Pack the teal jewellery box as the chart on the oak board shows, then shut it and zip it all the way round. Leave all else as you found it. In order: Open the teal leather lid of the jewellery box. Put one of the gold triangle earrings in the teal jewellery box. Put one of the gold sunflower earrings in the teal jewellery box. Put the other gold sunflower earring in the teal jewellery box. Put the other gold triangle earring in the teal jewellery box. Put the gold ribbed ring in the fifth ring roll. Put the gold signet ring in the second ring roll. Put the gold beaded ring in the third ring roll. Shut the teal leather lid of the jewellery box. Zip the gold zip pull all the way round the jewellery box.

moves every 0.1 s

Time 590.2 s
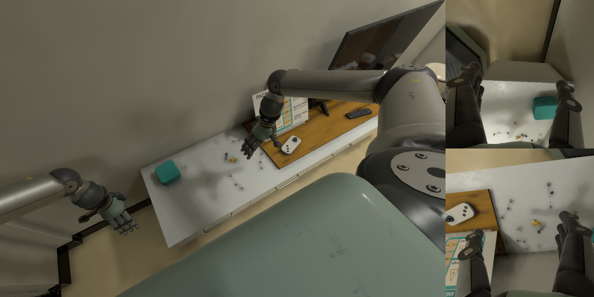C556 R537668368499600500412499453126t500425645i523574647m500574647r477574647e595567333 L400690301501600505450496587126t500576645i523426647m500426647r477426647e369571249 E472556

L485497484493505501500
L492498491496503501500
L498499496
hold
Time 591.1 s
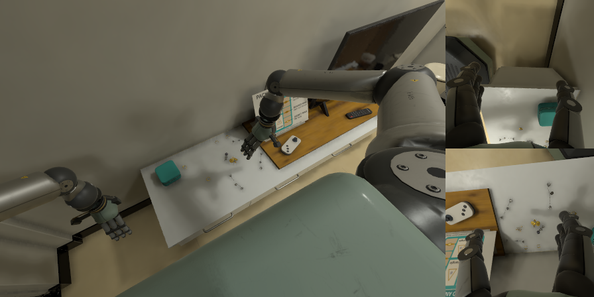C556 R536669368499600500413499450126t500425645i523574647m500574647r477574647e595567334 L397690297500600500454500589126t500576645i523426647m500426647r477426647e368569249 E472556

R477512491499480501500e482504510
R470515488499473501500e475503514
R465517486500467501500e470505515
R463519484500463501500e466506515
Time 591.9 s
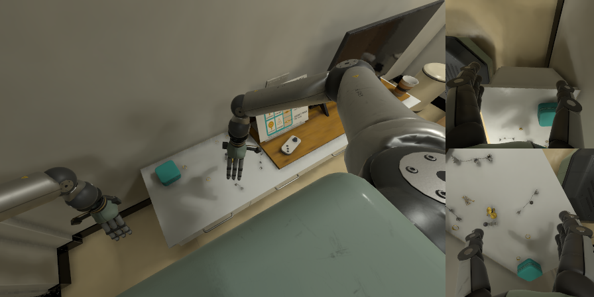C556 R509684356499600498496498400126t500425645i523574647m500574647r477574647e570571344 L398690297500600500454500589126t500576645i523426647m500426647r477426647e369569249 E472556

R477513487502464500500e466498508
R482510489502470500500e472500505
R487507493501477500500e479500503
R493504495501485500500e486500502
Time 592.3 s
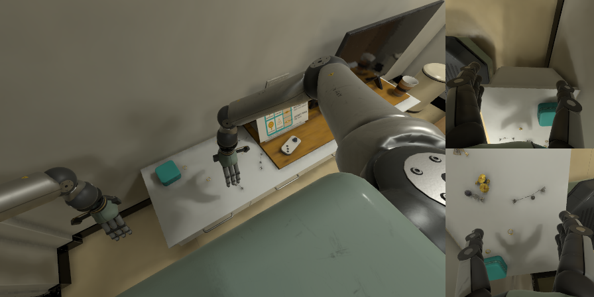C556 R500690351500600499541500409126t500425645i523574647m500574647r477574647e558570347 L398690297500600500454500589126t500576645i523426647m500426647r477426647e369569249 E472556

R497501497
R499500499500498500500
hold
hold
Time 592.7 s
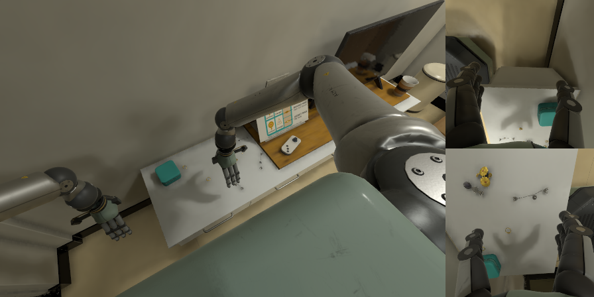C556 R499690351500600500547500412126t500425645i523574647m500574647r477574647e556570347 L398690297500600500454500589126t500576645i523426647m500426647r477426647e369569249 E472556

hold
hold
hold
R501498499
hold
hold
R500499499
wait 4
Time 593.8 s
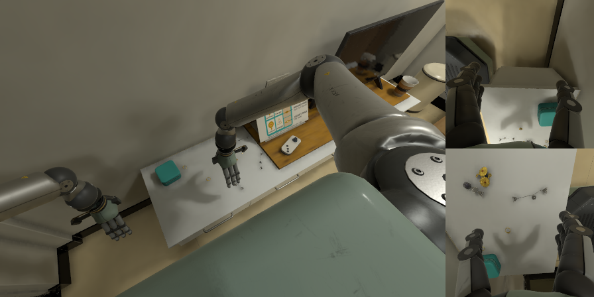C556 R499690351500600500547500412126t500425645i523574647m500574647r477574647e557570347 L398690297500600500454500589126t500576645i523426647m500426647r477426647e369569249 E472556

Re500502501 Le500502501
hold
Re501504501 L500498499e499504500
R500498500 Le499504500
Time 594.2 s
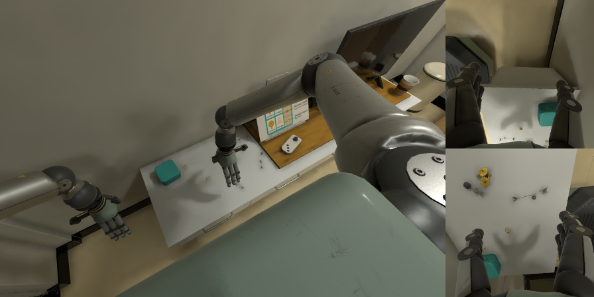C556 R499688351500600500547500412126t500425645i523574647m500574647r477574647e557568347 L398688297500600500454500589126t500576645i523426647m500426647r477426647e368568248 E472556

Re502505501 Le499505499
R500498500e502505501 Le499505499
Re502506501 Le498506499
Re502506501 Le498507499
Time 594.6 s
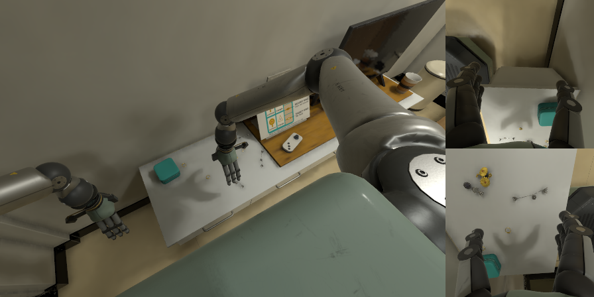C556 R499683351500600500547500412126t500425645i523574647m500574647r477574647e559566348 L398683297500600500454500589126t500576645i523426647m500426647r477426647e367565247 E472556

Re502507501 Le498507499
Re503507501 Le498507499
Re503508501 Le498508498
Re503508501 Le498508498
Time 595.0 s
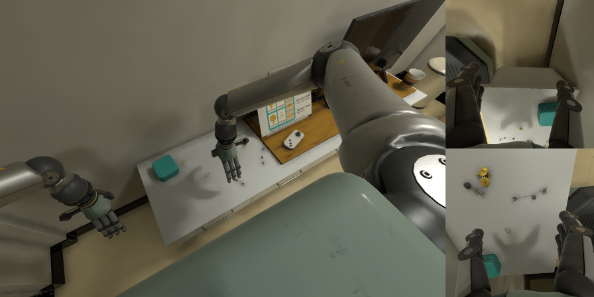C556 R499676351500600500547500412126t500425645i523574647m500574647r477574647e561562348 L398676297500600500454500589126t500576645i523426647m500426647r477426647e366561246 E472556

Re502508501 Le498508499
R500499499e503509501 Le498509498
Re503510500 L500498499e497510497
R500498500e503510500 Le498509498
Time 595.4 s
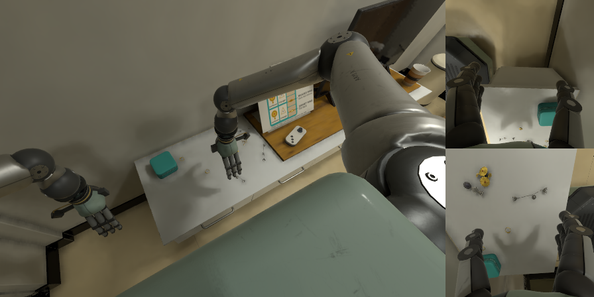C556 R499668351500600500547500412126t500425645i523574647m500574647r477574647e563557348 L397668297500600500454500589126t500576645i523426647m500426647r477426647e364557244 E472556

Re502509500 Le498510498
Re502509500 Le498509498
Re503511500 Le499510498
R500499499e502510500 L500499499e499509499
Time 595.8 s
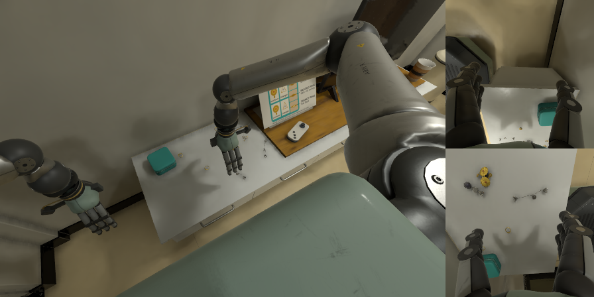C556 R499659351500600500547500412126t500425645i523574647m500574647r477574647e565553348 L397659297500600500454500589126t500576645i523426647m500426647r477426647e363552243 E472556

Re502509500 Le499509499
Re502509500 Le499510498
Re502510500 Le500510498
Re502511499 Le500511498
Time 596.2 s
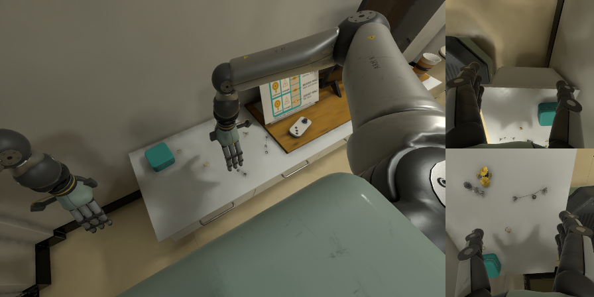C556 R499650351500600500547500412126t500425645i523574647m500574647r477574647e566548348 L397651297500600500454500589126t500576645i523426647m500426647r477426647e363547241 E472556

Re502512499 Le500512498
R500499500e502512499 Le500512498
Re502512499 L500499499e500512498
Re502510499 Le500510498
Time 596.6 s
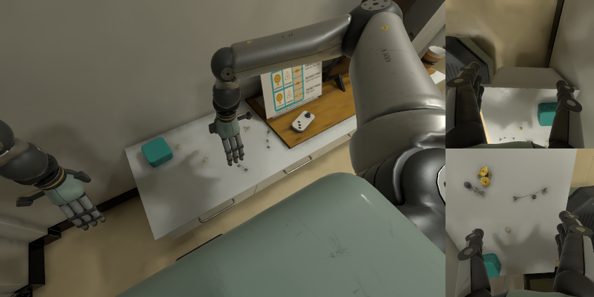C556 R499641351500600500547500412126t500425645i523574647m500574647r477574647e568544347 L397641297500600500454500589126t500576645i523426647m500426647r477426647e362543239 E472556

Re501510499 Le501510499
Re501511499 L501500499e501511499
Re501511499 Le501511499
Re501510499 Le501511499
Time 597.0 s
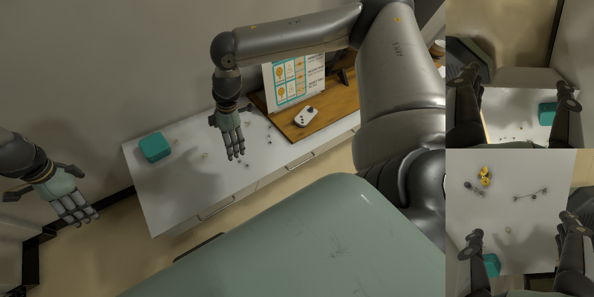C556 R499632351500600500547500412126t500425645i523574647m500574647r477574647e569539347 L398633297500600500454500589126t500576645i523426647m500426647r477426647e362538238 E472556

Re501510499 Le501510499
Re501510499 Le501510499
Re500509498 L500499499e501509499
R500500500e500510498 Le502510499
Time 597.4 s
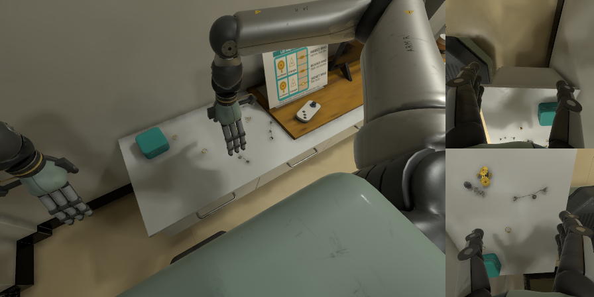C556 R499625351500600500547500412126t500425645i523574647m500574647r477574647e570537346 L397626298500600500454500589126t500576645i523426647m500426647r477426647e362536237 E472556

Re500512498 Le502511499
Re500510498 L501500499e502510499
R500499499500501500500e500507499 Le501508500
Re499506499 Le501507501
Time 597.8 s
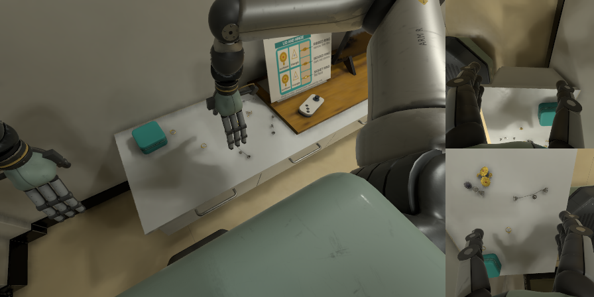C556 R499616351500600500547500412126t500425645i523574647m500574647r477574647e570532345 L397617297500600500454500589126t500576645i523426647m500426647r477426647e363530236 E472556

Re499506499 Le501506501
Re499505499 Le501505501
R500500500e499503499 Le501504501
hold
